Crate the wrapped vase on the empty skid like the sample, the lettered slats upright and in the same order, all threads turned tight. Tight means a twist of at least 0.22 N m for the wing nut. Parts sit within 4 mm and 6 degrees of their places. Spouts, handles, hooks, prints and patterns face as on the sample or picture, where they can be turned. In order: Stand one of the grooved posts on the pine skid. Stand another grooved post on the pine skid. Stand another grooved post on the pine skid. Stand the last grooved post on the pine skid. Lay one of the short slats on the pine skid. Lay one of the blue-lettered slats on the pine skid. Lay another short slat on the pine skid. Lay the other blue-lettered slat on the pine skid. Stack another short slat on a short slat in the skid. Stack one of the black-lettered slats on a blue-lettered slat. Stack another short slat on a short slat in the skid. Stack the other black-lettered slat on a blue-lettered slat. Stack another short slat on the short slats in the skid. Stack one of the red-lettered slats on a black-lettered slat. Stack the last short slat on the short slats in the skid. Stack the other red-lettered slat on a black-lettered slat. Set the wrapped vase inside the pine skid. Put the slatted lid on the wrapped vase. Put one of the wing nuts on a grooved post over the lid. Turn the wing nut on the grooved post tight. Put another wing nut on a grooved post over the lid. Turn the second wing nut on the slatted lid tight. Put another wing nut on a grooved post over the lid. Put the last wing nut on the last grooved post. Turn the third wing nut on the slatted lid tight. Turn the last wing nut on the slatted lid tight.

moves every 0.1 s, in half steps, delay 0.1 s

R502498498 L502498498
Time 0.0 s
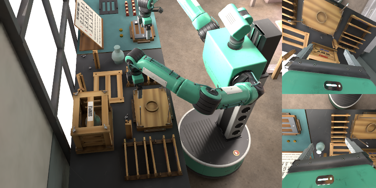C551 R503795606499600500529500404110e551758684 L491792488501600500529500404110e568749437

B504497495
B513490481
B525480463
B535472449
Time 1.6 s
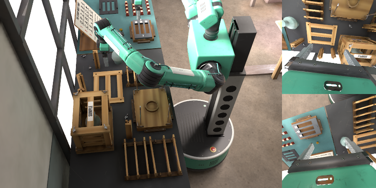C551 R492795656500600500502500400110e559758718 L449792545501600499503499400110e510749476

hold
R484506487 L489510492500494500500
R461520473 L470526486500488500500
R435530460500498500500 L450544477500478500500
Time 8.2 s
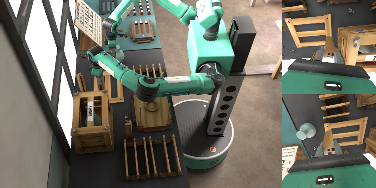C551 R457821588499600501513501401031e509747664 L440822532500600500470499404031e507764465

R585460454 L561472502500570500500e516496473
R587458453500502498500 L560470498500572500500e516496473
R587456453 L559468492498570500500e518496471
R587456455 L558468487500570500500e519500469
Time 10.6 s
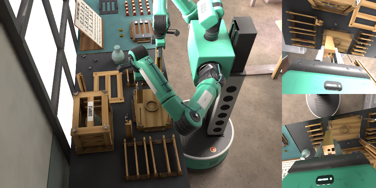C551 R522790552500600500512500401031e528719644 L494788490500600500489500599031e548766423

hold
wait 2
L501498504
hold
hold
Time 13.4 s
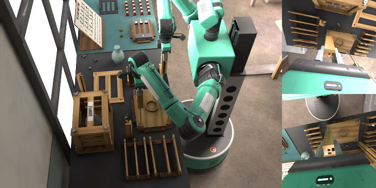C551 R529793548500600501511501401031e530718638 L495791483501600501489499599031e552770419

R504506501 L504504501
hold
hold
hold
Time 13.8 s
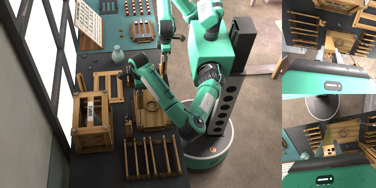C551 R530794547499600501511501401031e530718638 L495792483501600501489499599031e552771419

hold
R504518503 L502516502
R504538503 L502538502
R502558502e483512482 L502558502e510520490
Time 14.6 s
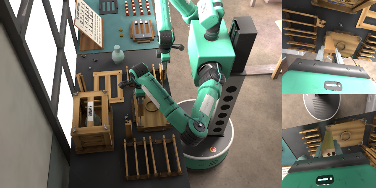C551 R529813547500600501511501401032e526720633 L495811483501600501489499599031e554777416

R505572505500500502500 L505572503e508526491
R504566503 L505566503e506524493
R502560502 L502558502e503516496
R502546502 L502544502
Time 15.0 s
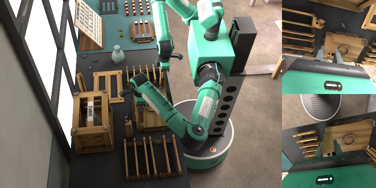C551 R529831547499600501511501401032e521725625 L495829483501600501489500599031e556783414

R504530503 L502528502
R504518503 L504518503
R504514503 L504514503
R504508503 L502508502
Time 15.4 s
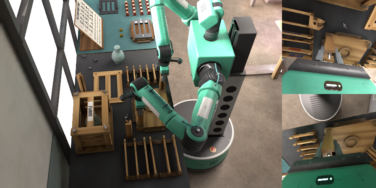C551 R529836548499600501511501401032e520727622 L495834483501600501489500599031e556785414

R504502503500500500514 L502502502500500500515
hold
R502498502
hold
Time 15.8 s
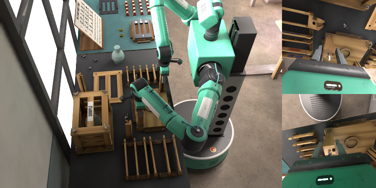C551 R530837548500600501511501401046e519727622 L495835483501600501489500599046e556785414

hold
hold
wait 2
R502482502 L502482502
R502460502 L502462502
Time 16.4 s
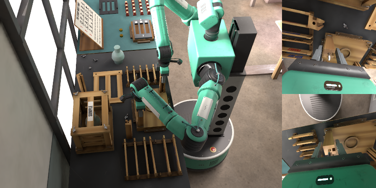C551 R530836548500600501511501401046e519727623 L495835483501600501489500599046e556785414

R502436502 L504442503
R502422500e518480532 L504430501
R502422500e521478529 L502430500
R504432503 L502440502
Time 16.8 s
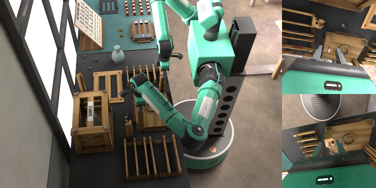C551 R529822548499600501511501401046e523722630 L495822483501600501489499599046e556781415

R502450502 L502456502
R502466502 L502470502
R502484500 L502484502
R502494500
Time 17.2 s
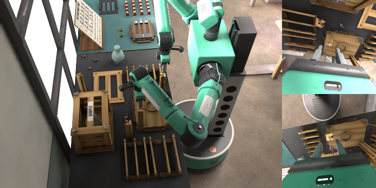C551 R530812548499600501511501401046e525721633 L495813483501600501489499599046e555779415

hold
hold
L504498503
B499501509
B498504525
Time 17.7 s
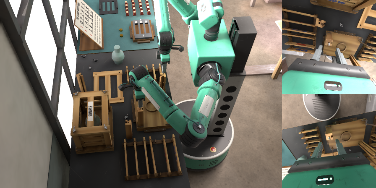C551 R530812547499600501511501401046e524721632 L495813483501600501489499599046e556779415

B496506542
B495508554
B494509563
B494509565
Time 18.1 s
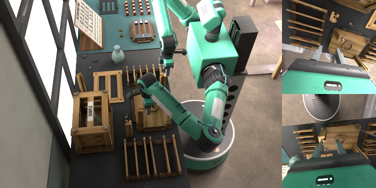C551 R535812534499600501524501403046e518721614 L510813465501600501475499597046e584779405

B494508562
B495508554
B496506541
B498503524
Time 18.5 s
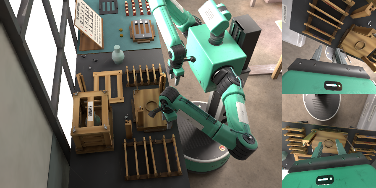C551 R546812518499600501541501409046e514721596 L533813446501600501459499591046e613779400

hold
hold
hold
hold
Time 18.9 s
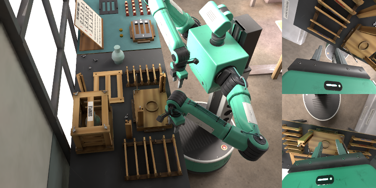C551 R547812516499600501544501410046e514721595 L536813444501600501456499590046e615779400

L504498499
hold
hold
hold
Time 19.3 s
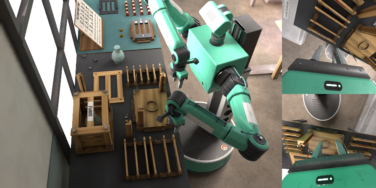C551 R547812516499600501544501410046e514721595 L537813444501600501456499590046e615779400

R480492508500504500500 L481504510500492500500
R456488515500508500500 L461510521500484500500
R425494525500514500500 L434518531500470500500
R404502531500520500500e471514549 L417524538500458500500
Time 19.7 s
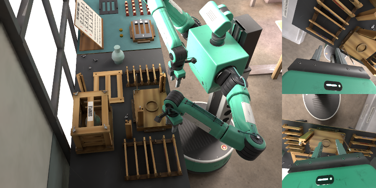C551 R540811518499600501540501408046e510723601 L530815446501600501448499586046e606777401

R395508532500524500500e473516550 L410526541500450500500
R395510532500526500512e474520548 L410526541498444502512
R397512532500528500500e475522544 L410524541498442502500
R397512534500528502500e475520540 L410524541500440502500
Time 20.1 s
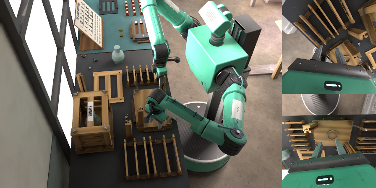C551 R517813524500600501522501402057e504727612 L510821455501600500419500559058e586774407

R395512533500530502500e479522534 L410526541500442502500
R397512532500532502500e480522529 L412526541500446502500
R397512532500532502500e481524525 L417524538500452502500
R397510532500532500500e479524520 L428520532500462502500
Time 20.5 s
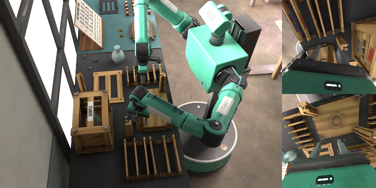C551 R494816531500600501498501400058e500731620 L490828463501600500402501520058e568773416

R397512532500532500500e481524514 L446514526500476502500
R397512532500534502500e470538516 L466508515500486500500
R398510530500534502500e464550517 L486502507
R396512530500534502500e462556515 L497500504500498502500
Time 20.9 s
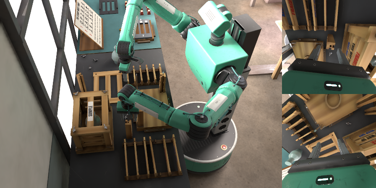C551 R471819538500600500473500404058e494739624 L479831468501600500400501503058e560773422

R397512532500532502500e463556509
R397512532500532500500
R398512530500532502500
R398512530502530502500e472550488
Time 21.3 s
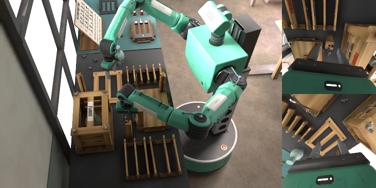C551 R447822544501600500450500414058e488749626 L479831468500600500400500503058e560773422

R398512530502530502500e469556481
R396512530500528502500e475548472
R396510530500526502500e478542459
R398512530500524502500e478546448
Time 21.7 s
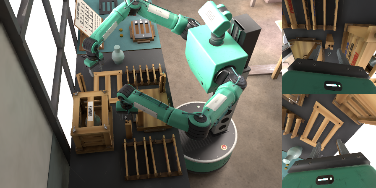C551 R424825551501600500432501427058e483759621 L479831468500600500400500503058e560773422

R407514526500522502500
R418516522500518502500
R441518516500512502500
R465516509500506502500
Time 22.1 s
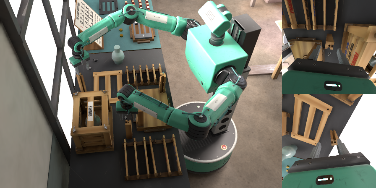C551 R405828556501600500422501438058e480767613 L479831468500600500400500503058e560773422

R487508503
R500500500
hold
hold
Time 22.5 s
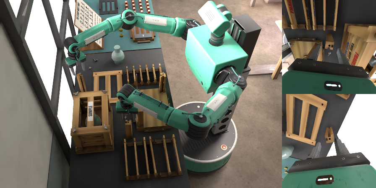C551 R400830557501600500420500440058e479771609 L479831468500600500400500503058e560773421

hold
L502498500
R504498499 L502498498
R505498497
L502498498
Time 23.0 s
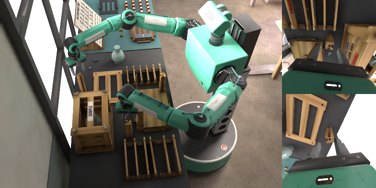C551 R400830557500600500420500440058e479771609 L479831468500600500400500503058e561773421

hold
hold
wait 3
R503516495502502502500 L502518500
R504534491 L500540500500500498500
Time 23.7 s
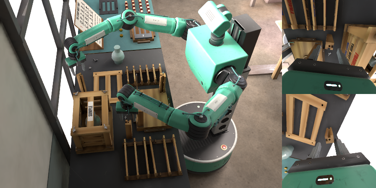C551 R400831557500600500420500440058e479771608 L479831467500600500400500503058e560774421

R504550493 L500556498e489522502
R502556498 L500560500
R504548503 L502548502
R504528503 L502532502
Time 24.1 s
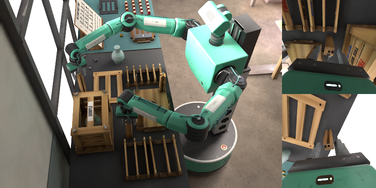C551 R400842555500600500420500440058e477776608 L479844467501600500400501503058e559779421

R504512503 L504514501
hold
hold
R504498501500500500460 L502496500500500500460
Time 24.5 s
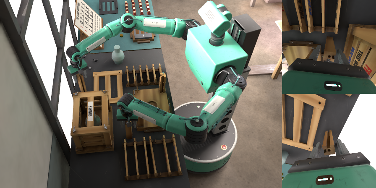C551 R401845555499600500420500440058e477777609 L479847467501600500400501503058e559780421

R504498501500500500460 L502496500500500500460
R504498501500500500460 L502498500500500500460
R502496500500500500468 L502498500500500500467
hold
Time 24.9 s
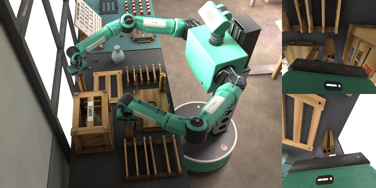C551 R401845555500600500420500440031e477777608 L479847467501600500400501503031e559780421

hold
hold
R508478502 L504480501
R516458499500502500500 L510462500
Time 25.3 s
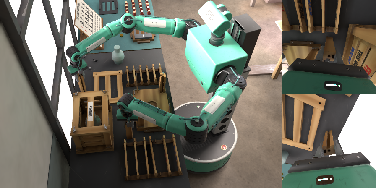C551 R401845555500600500420500440031e477778608 L479847467501600500400501503031e559780421

R544444495500508500500 L533444497500498500500
R571438490500512500500e511454547 L557434493500496500500e541468480
R586436487498514500500e516450552 L571430490500496500500e552466474
R593438486498516500500 L575432491500496500500e554474474
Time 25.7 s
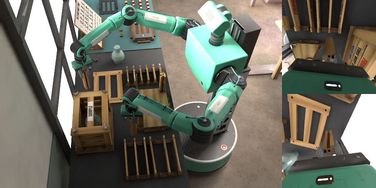C551 R414831553499600500415499447031e480765619 L490832466501600500400501501031e568773416

R593442485500516498500 L575434495500494500500e553474478
R591444484500518498500 L575434503500494500500
R591444486500520498500 L573432513500494500500
R593442486498520498500 L570432525500494498500
